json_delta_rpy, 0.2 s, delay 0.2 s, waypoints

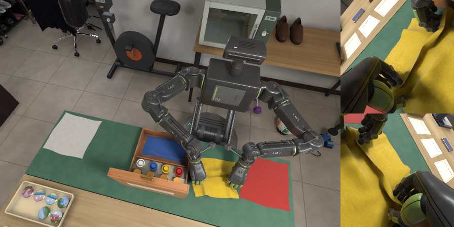R 524 -73 777, -8 -7 -99, 81 58 -10, 26, tips 15 25 124, 21 67 126, 4 65 125, -13 65 122, -28 69 109. L 495 99 776, -10 2 -99, -97 23 10, 24, tips 15 -25 124, 21 -62 125, 4 -67 125, -13 -65 122, -27 -69 109. Base. Camera 862 -153 1864, -53 -12 -84, -24 97 1

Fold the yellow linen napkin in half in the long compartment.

{"right": {"position": {"x": 2.7, "y": 2.2, "z": -5.2}, "rotation": {"roll": 4.4, "pitch": -6.0, "yaw": -0.2}, "grip": 0.01, "thumb": {"thumb_x": -0.1, "thumb_y": 6.4, "thumb_z": 0.0}, "index": {"index_x": 0.0, "index_y": -9.0, "index_z": 0.0}, "middle": {"middle_x": 0.0, "middle_y": -8.1, "middle_z": 0.0}, "ring": {"ring_x": 0.0, "ring_y": -9.3, "ring_z": 0.0}, "little": {"little_x": -0.1, "little_y": -8.3, "little_z": 0.0}}, "left": {"position": {"x": 4.5, "y": -1.3, "z": -4.2}, "rotation": {"roll": -2.0, "pitch": -7.5, "yaw": 0.2}, "grip": 0.14, "thumb": {"thumb_x": 0.0, "thumb_y": -4.0, "thumb_z": 0.0}, "index": {"index_x": 0.0, "index_y": 7.4, "index_z": -0.1}, "middle": {"middle_x": 0.0, "middle_y": 6.6, "middle_z": 0.0}, "ring": {"ring_x": 0.0, "ring_y": 8.2, "ring_z": 0.0}, "little": {"little_x": -0.1, "little_y": 9.4, "little_z": 0.0}}, "base": {"forward": -0.1, "left": -0.4, "turn_left": 0.0}}
